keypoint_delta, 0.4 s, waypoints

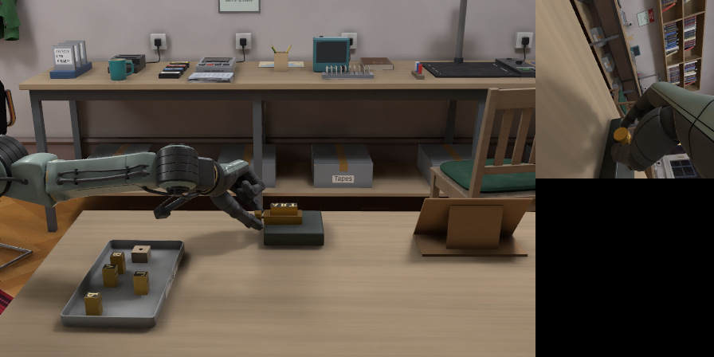R -27 505 1201, 62 76 18, 3 -25 97, 17, tips 20 31 148, 21 81 150, 8 54 76, -13 51 68. Base. Camera 550, 0 33 94, 100 1 0

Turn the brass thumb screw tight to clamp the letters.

R502496531497495436497518447t500500501i499501500m500498508r500497507 B500500500
